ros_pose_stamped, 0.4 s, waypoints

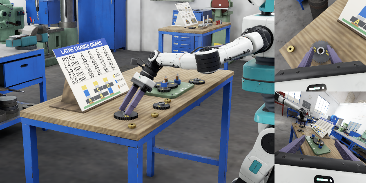R 366 -179 1036, 56 82 -7, 81 -54 22, 128. L 505 527 890, 35 46 -82, 80 -60 0, 56. Base. Camera -395 2007 1441, 48 -84 -26, -87 -50 0
right_pose: {position: {x: 0.3662, y: -0.1787, z: 1.0356}, orientation: {x: -0.605, y: -0.410, z: -0.635, w: 0.249}}
right_gripper: {position: 0.1280}
left_pose: {position: {x: 0.5050, y: 0.5272, z: 0.8895}, orientation: {x: -0.853, y: -0.426, z: -0.270, w: 0.134}}
left_gripper: {position: 0.0556}
base: {forward: 0.0000, left: 0.0000, turn_left: 0.000}

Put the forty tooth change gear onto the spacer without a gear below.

right_pose: {position: {x: 0.3661, y: -0.1788, z: 1.0356}, orientation: {x: -0.605, y: -0.410, z: -0.635, w: 0.249}}
left_pose: {position: {x: 0.5048, y: 0.5267, z: 0.8899}, orientation: {x: -0.853, y: -0.426, z: -0.270, w: 0.134}}
left_gripper: {position: 0.0156}
